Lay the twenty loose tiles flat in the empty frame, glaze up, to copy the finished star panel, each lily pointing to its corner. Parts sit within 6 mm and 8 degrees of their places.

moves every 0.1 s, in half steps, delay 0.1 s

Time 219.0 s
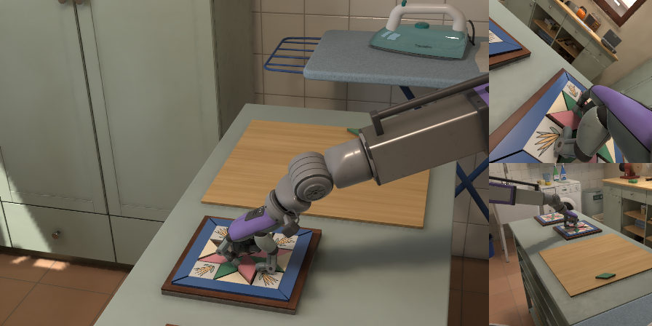C528 R495692516500600499404500527010t518526604i517569605m507533573r492529567l483531559e547635514

Rt500499500i500501500r500500501l500500501
Rr499500500l501500500
R502498500t500499500i500501500r500500499l501500500
Rt500498500i500502500r500500499
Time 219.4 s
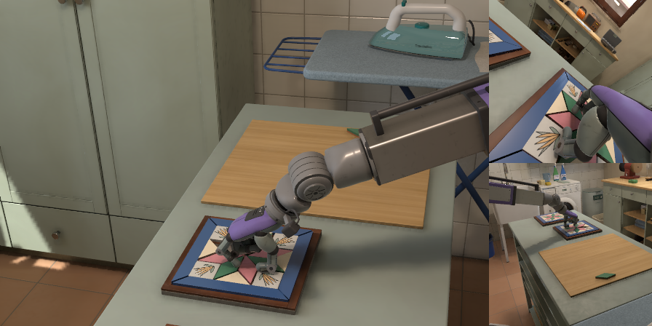C528 R495692516500600499404500527012t518525604i517570605m507533573r492529567l483531559e547635514

Rt499497500i499504500
Rt499497500i499506500
Rt500498501i500504500
Ri500502500
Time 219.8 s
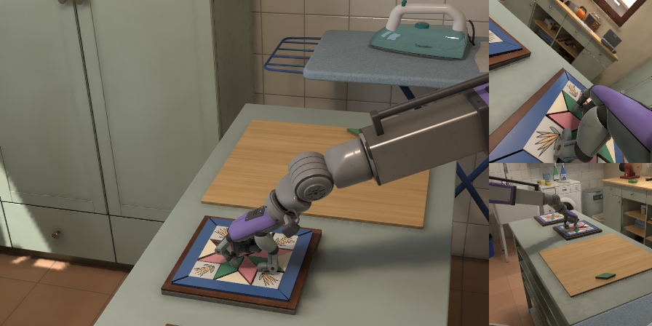C528 R495692516500600499404500527017t517522605i517575605m507533573r492529567l483530559e547635514

hold
Ri500499500
R502490502
R502476502
R505466509500498500500m500501505r500500503l500500502
R512466519500496500500t499500499m499502508l499501508
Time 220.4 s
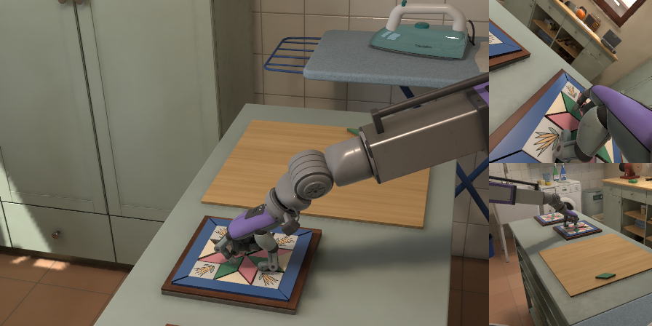C528 R495690516500600499404500527018t518521605i517574605m507533573r492529567l483530559e548632515

R522476539500494500500t499499500i500502500m499502511
R535486560500490500500m499502508r500501503l500501504
R545494584500484500500m500502506r499501503l500501502
R553498597500482500500m500501503r499501503l500501502
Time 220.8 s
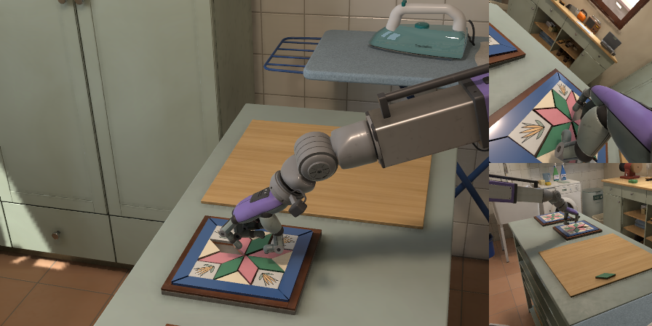C528 R500686525500600500402500521020t517520605i517576605m506535584r492529572l482531565e554629525

R557498605500482500500r499501503l500501502
R559498605500482500500m500500501r500501503l500501502
R559498605500480500500r500501503l500501502
R558498607500480500500r500501503
